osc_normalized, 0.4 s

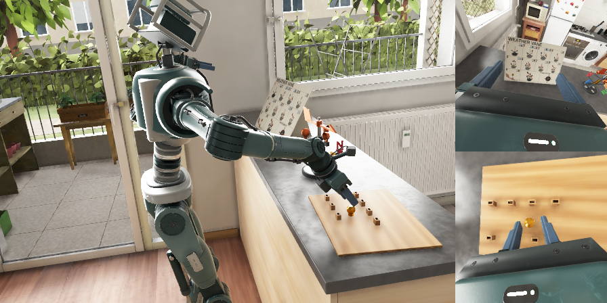R 467 -415 71, 57 1 -82, 1 -100 0, 39. L 275 555 371, 95 -7 -29, -7 -100 -1, 110. Base. Camera -75 -1347 612, 19 92 -33, 97 -23 -9

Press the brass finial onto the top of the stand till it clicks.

[0.043, 0.051, -0.155, 0.000, 0.000, 0.000, 0.29, 0.000, 0.000, 0.000, 0.000, 0.000, 0.000, -1.00, 0.000, 0.000, 0.000]
